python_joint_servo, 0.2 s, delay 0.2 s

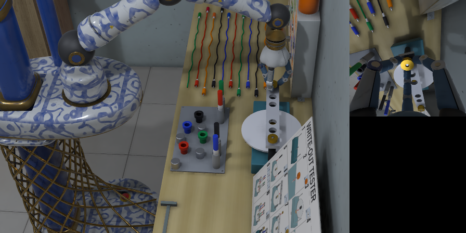R joints -12 55 -13 61 11 65 47, 659 62 139, 0 0 -100, 69 -73 0, 29, tips 0 -23 147, 20 9 147, -19 10 147. Torso joints 574. Base. Camera 544 -1331 1302, -11 72 -68, 99 8 -7
arm.servo_j([-0.216, 0.956, -0.225, 1.068, 0.200, 1.139, 0.812])
arm.gripper.move(0.029)
arm.move_thumb(0.000, -0.023, 0.147)
arm.move_index(0.020, 0.009, 0.147)
arm.move_middle(-0.019, 0.010, 0.147)
torso.move(0.574)
base.move(0.000, 0.000, 0.000)

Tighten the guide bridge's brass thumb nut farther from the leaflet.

arm.servo_j([-0.141, 0.945, -0.072, 1.073, 0.059, 1.124, 0.155])
arm.gripper.move(0.036)
arm.move_thumb(0.000, -0.026, 0.146)
arm.move_index(0.023, 0.012, 0.147)
arm.move_middle(-0.023, 0.012, 0.147)
